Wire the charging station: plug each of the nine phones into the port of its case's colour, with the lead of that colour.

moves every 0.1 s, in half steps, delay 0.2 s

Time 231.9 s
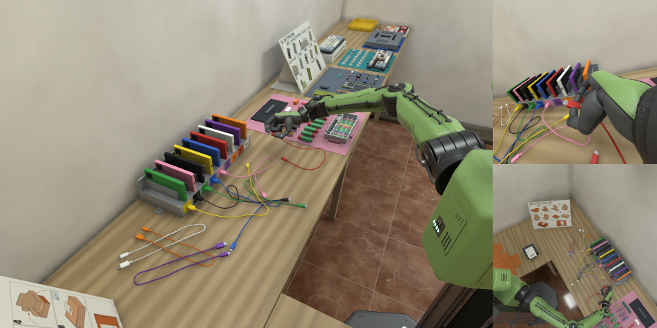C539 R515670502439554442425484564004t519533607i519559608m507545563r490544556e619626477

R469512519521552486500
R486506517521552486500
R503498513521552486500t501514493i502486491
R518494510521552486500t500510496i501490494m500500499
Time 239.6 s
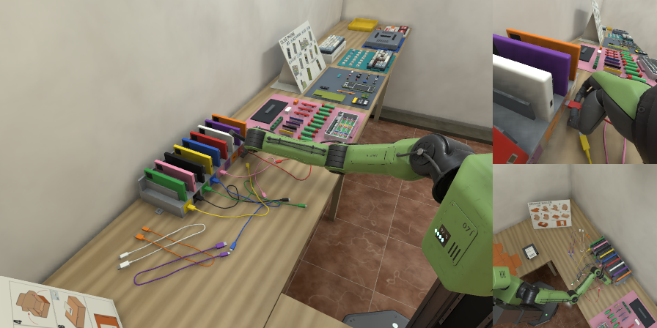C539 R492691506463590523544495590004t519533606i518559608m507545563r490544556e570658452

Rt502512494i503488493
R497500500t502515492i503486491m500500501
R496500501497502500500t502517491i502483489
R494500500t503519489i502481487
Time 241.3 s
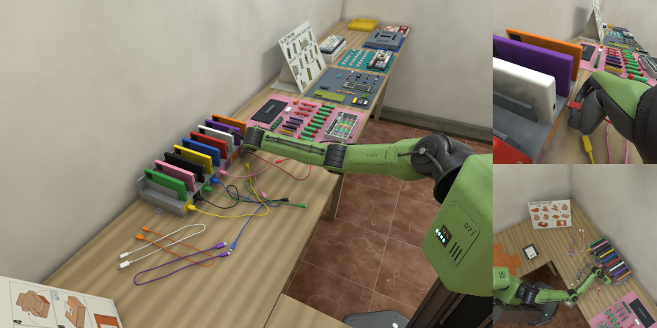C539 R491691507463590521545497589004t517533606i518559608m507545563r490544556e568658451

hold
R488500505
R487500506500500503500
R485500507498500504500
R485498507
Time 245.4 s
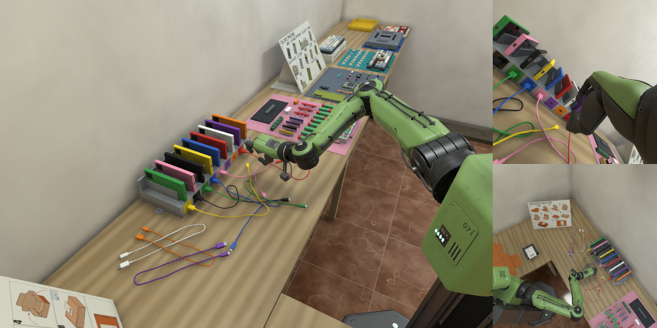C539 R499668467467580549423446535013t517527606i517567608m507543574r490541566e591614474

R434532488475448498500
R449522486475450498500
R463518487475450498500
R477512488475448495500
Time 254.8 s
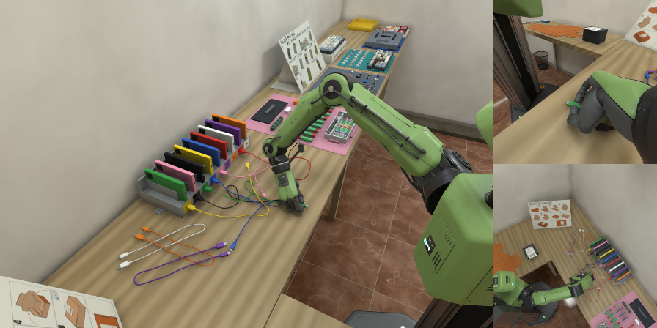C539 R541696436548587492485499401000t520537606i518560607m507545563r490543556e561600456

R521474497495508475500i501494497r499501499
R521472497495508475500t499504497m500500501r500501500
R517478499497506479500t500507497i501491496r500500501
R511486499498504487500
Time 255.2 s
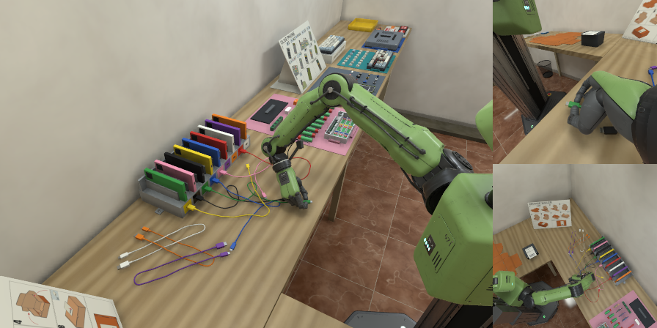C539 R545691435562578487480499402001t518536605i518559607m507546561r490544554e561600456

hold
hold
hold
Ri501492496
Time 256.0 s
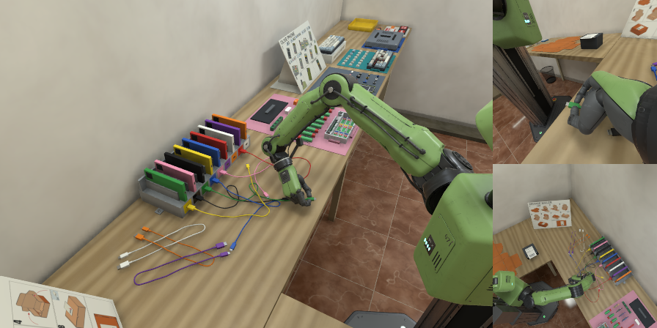C539 R548688434566573483478497402001t518536605i518559607m507545563r490543555e562600457

R556474477464500498500t500505498
R555470473464500499500i501494497
R549472473467498498500
R541474477472498499500i501495497
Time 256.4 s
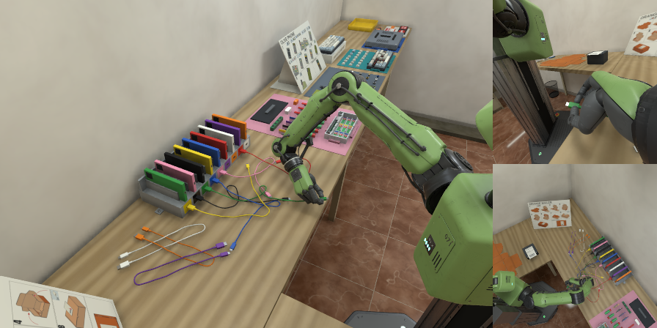C539 R558683429566567466478475406001t518536606i518559608m507545563r490543555e572603464

R530480483477498499500
R516488490
hold
R501498498500500500500
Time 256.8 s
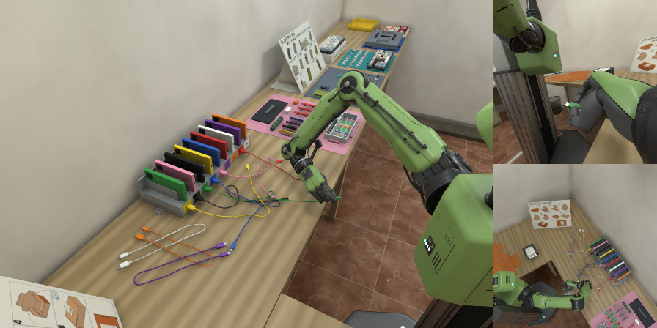C539 R565679425567561457479460411001t518536606i518559608m507545563r490543555e578605468

hold
hold
hold
hold
hold
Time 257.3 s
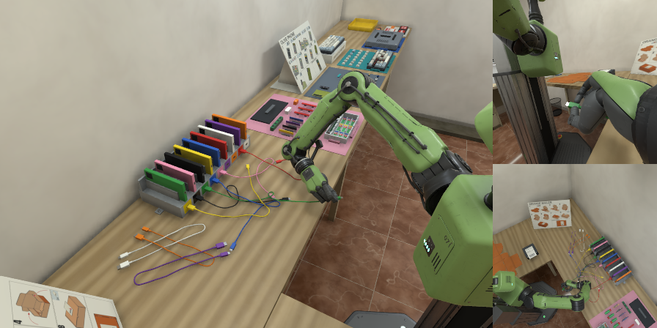C539 R565679425567561457479460411001t518536606i518559608m507545563r490543555e578605468

R483500517504498511500
R462498538506496524500
R441494557508494536500
R427492567509492545500
R418482574511488552500
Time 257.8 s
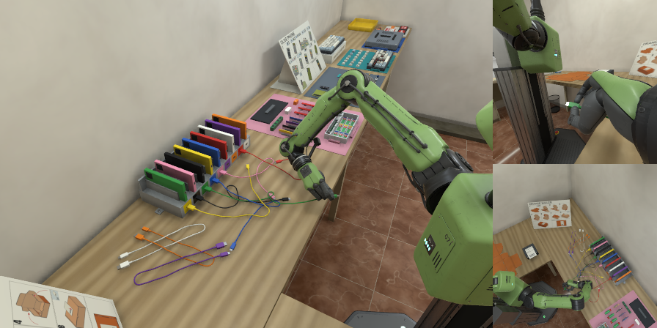C539 R560679430560569460485460409001t518536606i518559608m507545563r490543555e576603466

R415474577511486554500t501506497i501494496
R419466573511484554500t501507497i501492496
R424460567510482553500t502508496i502491495
R432458561507480553500t502510495i502490494
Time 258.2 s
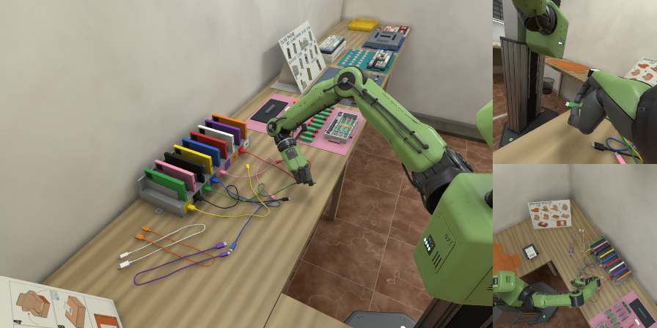C539 R542675446534589470506466406001t518536606i518559607m507545563r490543555e572598463

R438456554507478553500t501511495i502489494
R448460548504478554500t501510495i502491494
R458464540501478554500t500506497i501494496
R467470535500478552500t500504498i501495497
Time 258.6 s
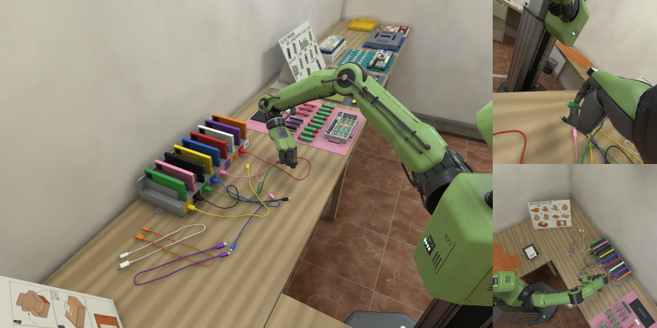C539 R527667459501597477531478408001t519536606i518559607m507545563r490543555e571595461

R473474532499478554500
R479480527497478553500
R486486522497476553500
R490492518495476551500e534506519
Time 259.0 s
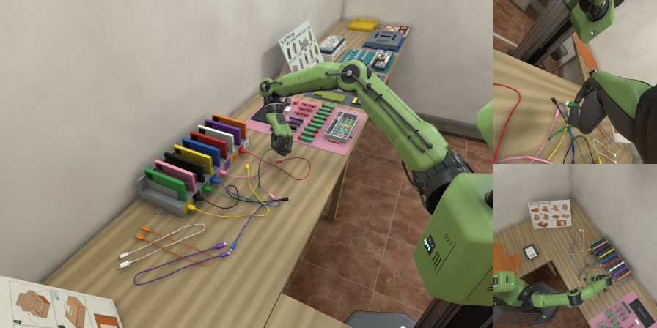C539 R519661466469591474551493414001t519536606i518559607m507545563r490543555e576594463

R492496512494478553500e538518520
R496502507494478553500
R496498505494478553500
R494502500496480554500
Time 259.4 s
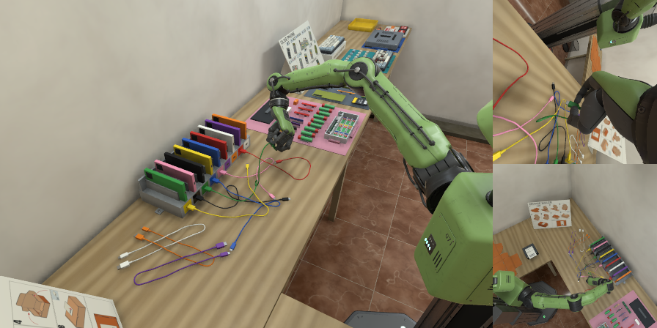C539 R516658469440570462565514425001t519536606i518559607m507545563r490543555e583596467

R492504501500482555500
R489506504503484555500
R488506505506486555500
R485508505508488555500
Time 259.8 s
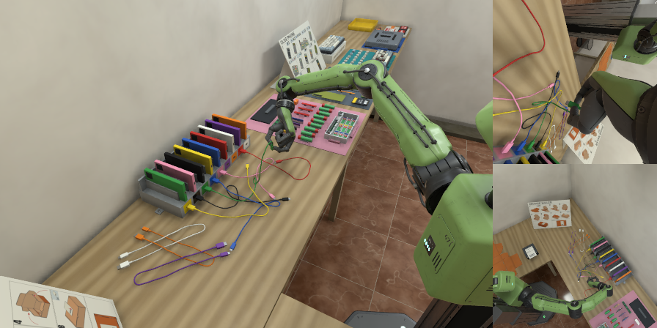C539 R514658469425546453565536433001t519536606i518559607m507545563r490543555e591601472

R481512507514490554500
R474518515520496554500
R471524522525500551500
R470528529532504546500t500505498
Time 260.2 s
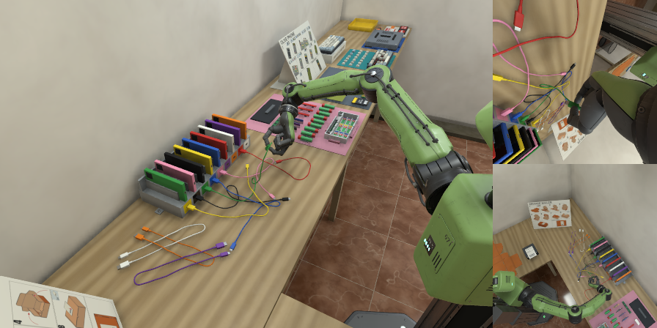C539 R510659470416519448550564442001t519536606i518559607m507545563r490543555e597606474

R470532535537506542500t500507497i501493497
R472532536537508537500t500508496i501492496
R479530534535508530500t500509495i502491495
R484522528529508522500t500510495i502490494
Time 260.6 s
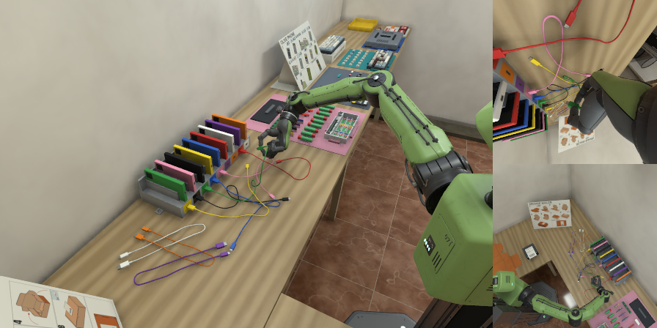C539 R504664477412502453524588459001t519536606i518559607m507545563r490543555e600611476

R489516522522506514500t501509496i502491495
R494510513512504508500t500505498i501495497
hold
R498500499
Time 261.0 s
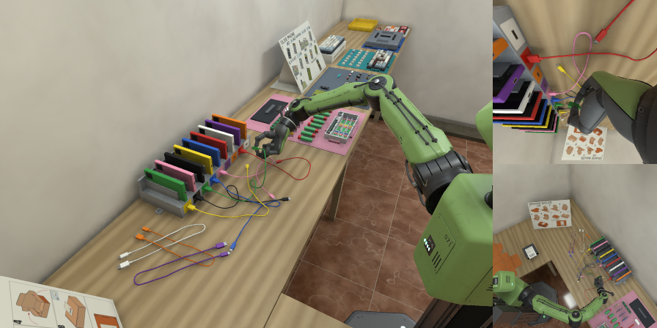C539 R501669482410497457509596475001t519536606i518559608m507545563r490543555e601613477

hold
hold
hold
hold
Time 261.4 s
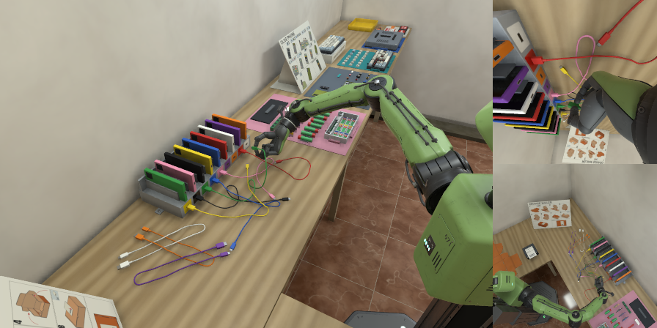C539 R501669483410497457508597476001t519536606i518559607m507545563r490543555e601613477

hold
B500500504
B500500516
B500500533
R497500497 B500500550
R497500494 B500500562
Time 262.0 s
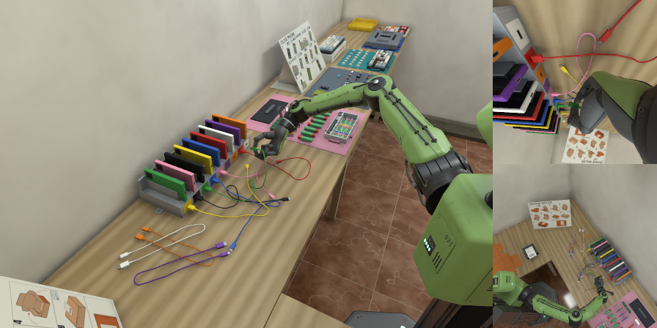C539 R498669479411497455509597476001t519536606i518559607m507545563r490543555e596613475

B500500570
B500500571
B500500568
B500500560
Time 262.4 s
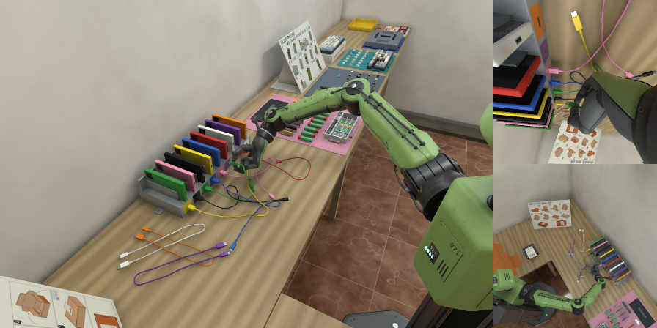C539 R473669450422497437514597478001t519536606i518559607m507545563r490543555e573613467

B500500547
R501498502 B500500531
hold
R502500504
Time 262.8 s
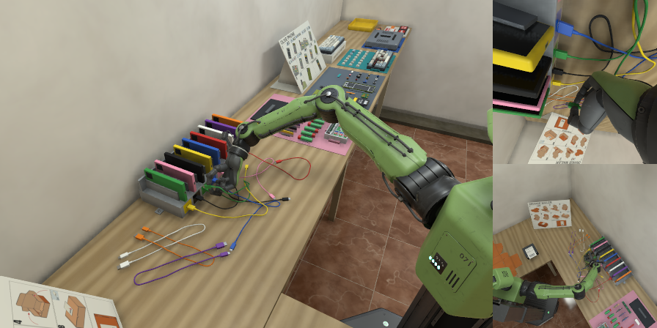C539 R461669428431497428517597480001t519536606i518559607m507545563r490543555e556613459

R502500504
hold
hold
hold
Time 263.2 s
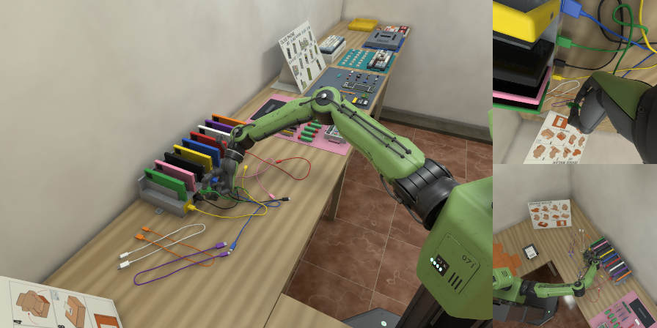C539 R461669427432497427517597480001t519536606i518559607m507545563r490543555e556613458

hold
hold
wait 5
R516500492495492498500
R532500483489484497500
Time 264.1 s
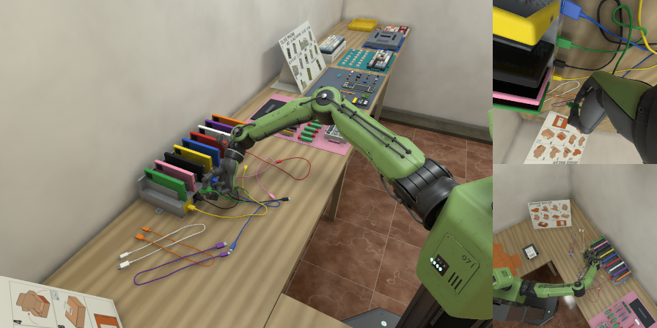C539 R461669427432497427517597480001t519536606i518559607m507545563r490543555e556613458

R537500480486482499500
R534498482488484499500
R521498489493490499500
R509498495497496499500
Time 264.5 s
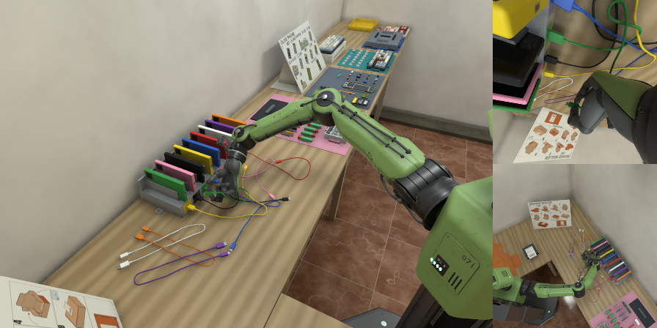C539 R467669423440492420521594475001t519536606i518559607m507545563r490543555e558616460

hold
hold
hold
hold
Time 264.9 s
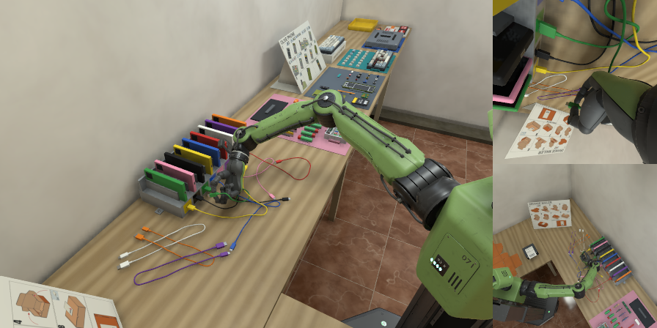C539 R468668423442491419522594474001t519536606i518559607m507545563r490543555e558617460

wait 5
R488502490504506500500
R475504479509514500500
R465506473513520500500
R462506470514522501500
